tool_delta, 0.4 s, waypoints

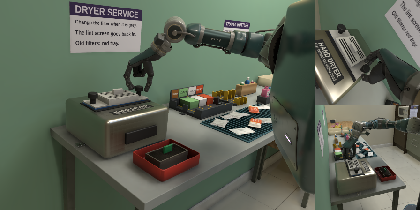R -46 215 874, 1 100 2, -96 1 29, 37, tips 15 20 124, 24 73 125, 6 73 125, -10 40 66, -22 39 59. Base. Camera 372, 2 30 95, 100 -8 0

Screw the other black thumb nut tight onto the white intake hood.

R500500501500501499491t500505500i500495500m500495500r500500500l500499500 B500500500
